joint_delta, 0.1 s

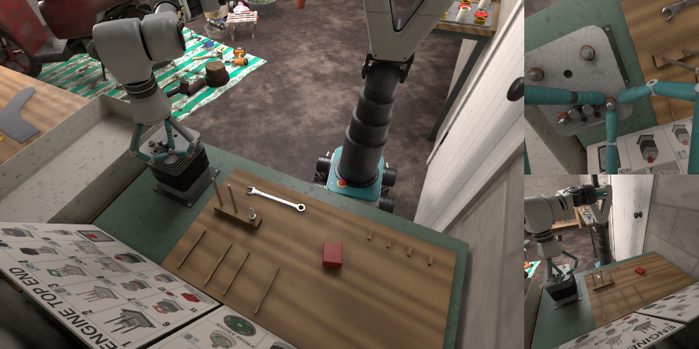R joints 68 71 -57 105 84 -100 3, 535 -466 143, 0 0 -100, 88 47 0, 18, tips 0 -15 167, 14 8 168, -13 8 168. Torso joints 318. Base. Camera 905 -74 662, -57 -25 -78, -32 94 -7

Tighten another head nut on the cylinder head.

R498499499497499503498491t500504501i495497500m504497500 B500500500
